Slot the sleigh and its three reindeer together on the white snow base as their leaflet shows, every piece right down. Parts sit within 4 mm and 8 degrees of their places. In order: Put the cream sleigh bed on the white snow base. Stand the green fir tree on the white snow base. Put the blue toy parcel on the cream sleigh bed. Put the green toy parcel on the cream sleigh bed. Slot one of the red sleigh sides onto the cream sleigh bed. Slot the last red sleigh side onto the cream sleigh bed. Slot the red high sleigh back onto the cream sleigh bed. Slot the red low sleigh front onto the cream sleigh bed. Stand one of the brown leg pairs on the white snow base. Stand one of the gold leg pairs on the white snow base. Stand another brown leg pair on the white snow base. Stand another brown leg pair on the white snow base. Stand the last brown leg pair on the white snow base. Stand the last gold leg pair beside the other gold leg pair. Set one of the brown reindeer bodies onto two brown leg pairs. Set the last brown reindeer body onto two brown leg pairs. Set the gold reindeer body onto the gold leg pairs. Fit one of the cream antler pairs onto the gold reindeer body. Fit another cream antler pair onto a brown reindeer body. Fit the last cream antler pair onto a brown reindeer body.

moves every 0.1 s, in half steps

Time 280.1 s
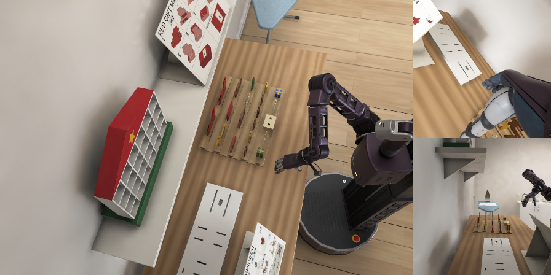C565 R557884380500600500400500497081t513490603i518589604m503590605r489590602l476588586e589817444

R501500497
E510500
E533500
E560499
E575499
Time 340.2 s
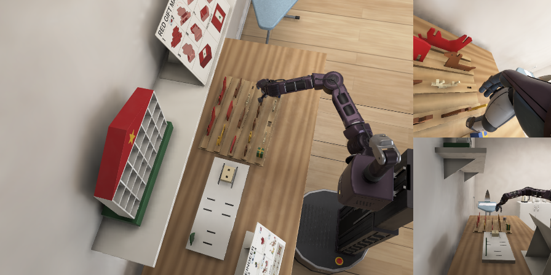C565 R538918503509599509454496588049t513509604i518570605m503570605r490571603l477572592e615860474

hold
hold
hold
hold
hold
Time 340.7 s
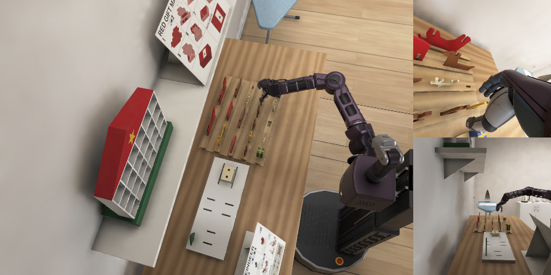C565 R540917503508599509454496589049t513509604i518570605m503570605r490571603l477572592e615860474

hold
hold
hold
hold
E503500
E520500
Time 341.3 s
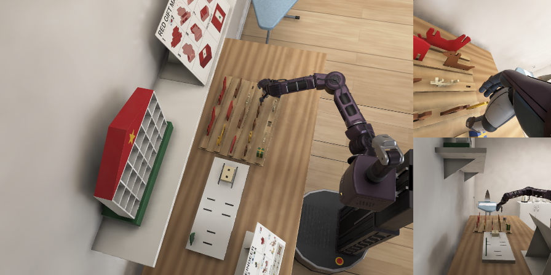C565 R540917503508599509454496589049t513509604i518570605m503570605r490571603l477572592e615860474

E549501
E583501
E614502
E636502
E646503
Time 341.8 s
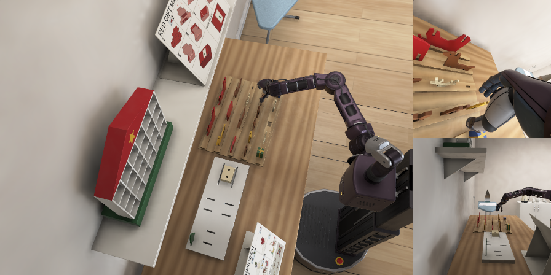C565 R540917503508599509454496589049t513509604i518570605m503570605r490571603l477572592e615860474

E642502
E624502
E595502
E560501
hold
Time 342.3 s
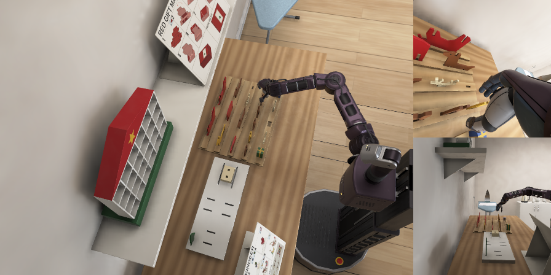C565 R540917503508599509454496589049t513509604i518570605m503570605r490571603l477572592e615860474

hold
hold
hold
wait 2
R510506502502490495500
R521516508504478489500
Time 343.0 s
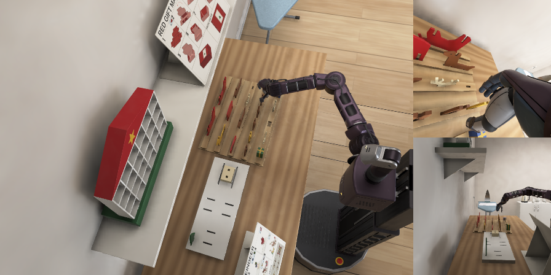C565 R541917503509599510452496587049t513509604i518570605m503570605r490571603l477572592e615860474

R533528516509466485500
R542534521513456481500
R552544523518446477500
R557546525521442478500
R555546526521444479500
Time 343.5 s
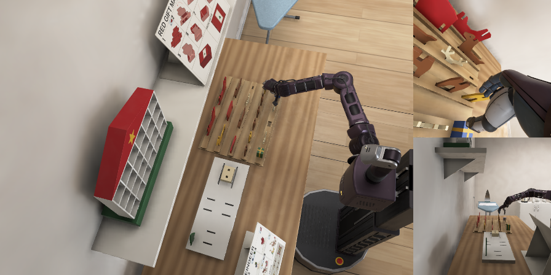C565 R552927509519594528421498561049t513509604i518570605m503570605r490571603l477572592e627865477

R552542523523448483500
R540534517518458487500
R532526512514470492500
R518514505509484496500
hold
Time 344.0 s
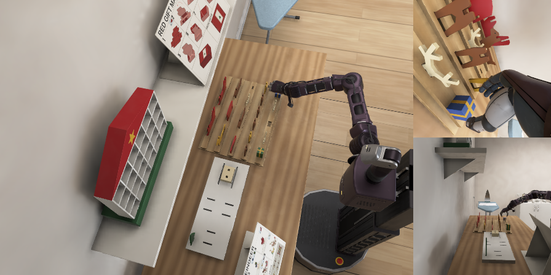C565 R562934514516587547405500532049t513509604i518570605m503570605r490571603l477572592e638869477

hold
hold
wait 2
R500498500
hold
hold
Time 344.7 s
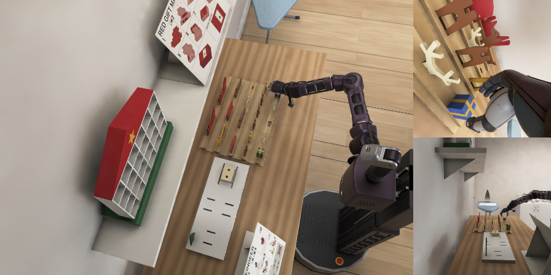C565 R562935515516587548405500532049t513509604i518570605m503570605r490571603l477572592e638869477

hold
R504512500
R509524500
R508532499
R504532498
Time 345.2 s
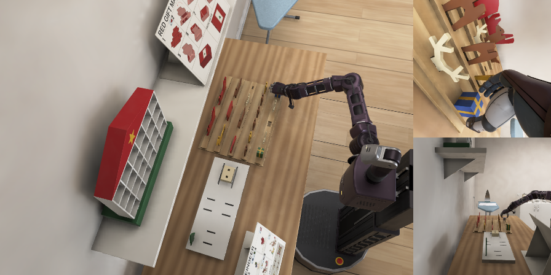C565 R563940515516587548405500532049t513509604i518570605m503570605r490571603l477572592e637870477

R501520497
hold
hold
hold
Rt501512500i500488500m500488500
hold
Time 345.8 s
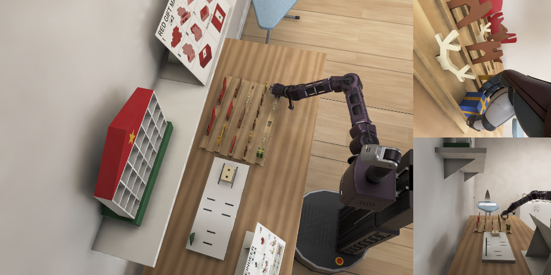C565 R563941515516587548405500532037t513514604i518564606m503564606r490571603l477572592e636870477

hold
hold
Rt501505500i500496499m500496499
Rt501506500i500494499m500495499
Ri500492499m500493498
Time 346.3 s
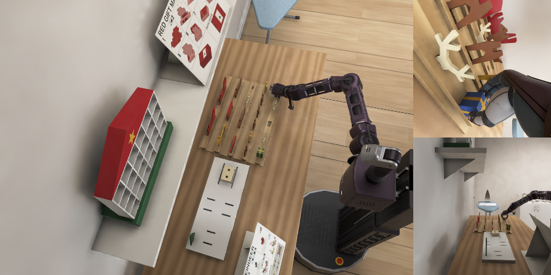C565 R563941515516587548405500532028t514517605i518558605m503558606r490571603l477572592e636870477

Ri500492499m500493498
Ri499492498
Rm501495498
hold
hold
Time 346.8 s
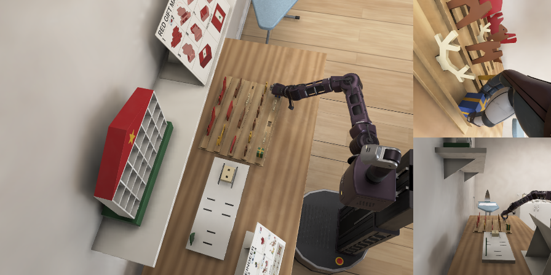C565 R563941515516587548405500532028t514515606i517556605m504556605r490571603l477572592e636870477

R501490497
R501478497
R499464498
R498456495500498500500
R489442481500492500500
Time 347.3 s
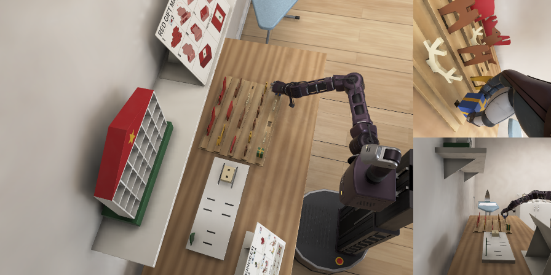C565 R563934514515587548405500531028t515515606i517556605m504556605r490571603l477572592e639870477

R479430463500486500500
R463430436500478500500
R451442415500470500500
R441460397500462500500
R437476392500460500500
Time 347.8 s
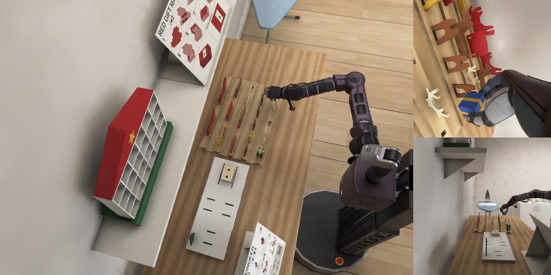C565 R551920495503587550400500506028t515515606i517556605m504555605r490571603l477572592e639868477

R436486391500458500500
R436488391500458500500
R437490388500458500500e440480494
R438490390500460500500
R437490388498460501500
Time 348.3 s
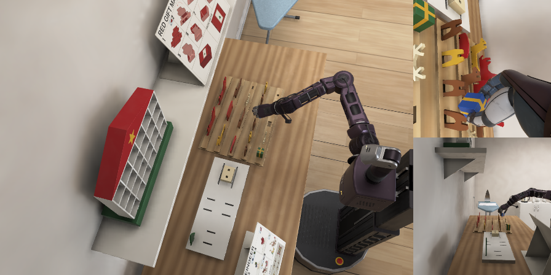C565 R534917468485586548405500470028t515515606i517556605m504555605r490571603l477572592e625863476

R435490389498458501500
R436490391498458501500
R436490391500458500500
R438490390500458500500e422478467
R437490392500460500500e421476461
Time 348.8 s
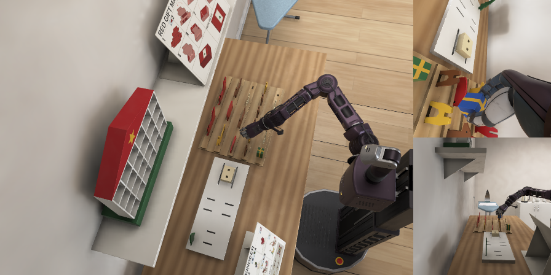C565 R517915439469587539422500438028t515515606i517556605m504555605r490571603l477572592e605859470

R437488392498460501500e421480454
R436488391498458501500e423482449
R437490392501458502500
R437492392501458502500
R438502392498460501500
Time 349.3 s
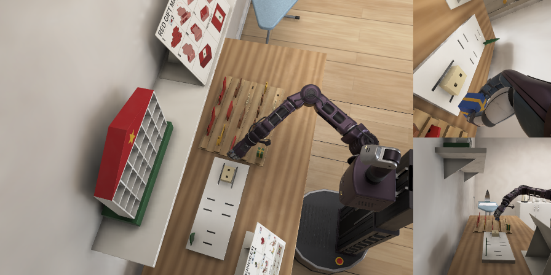C565 R499913412457587526449500414028t515515606i517556605m504555605r490571603l477572592e585856456

R439514393498460501500
R447536410501466502500
R458554431501472502500
R478560460501484502500
R492552482
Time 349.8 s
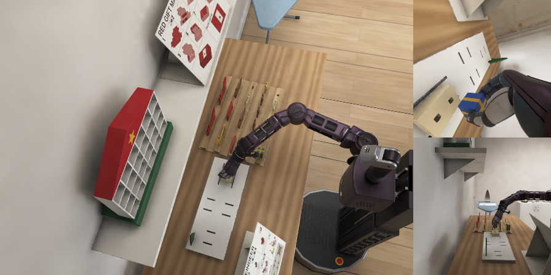C565 R488924394452587515471500404028t515515606i517556605m504555605r490571603l477572592e571868441

R500532496498498501500
hold
hold
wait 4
R504500498
hold
